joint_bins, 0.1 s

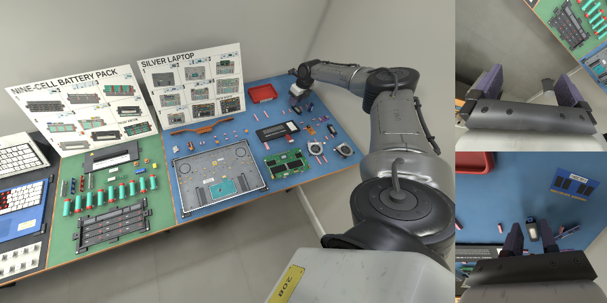R joints 52 78 -81 56 100 -63 -8, 376 -749 44, 0 0 -100, -29 -96 0, 32. L joints 125 60 -112 93 107 -98 31, 511 403 417, 0 0 -100, 0 -100 0, 94. Torso joints 384. Base. Head -48 62. Camera 203 -48 695, 31 -35 -88, -74 -67 0

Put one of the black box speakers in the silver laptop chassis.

127 125 128 122 130 127 123 87 128 128 128 128 128 128 128 255 128 128 128 128 128 128
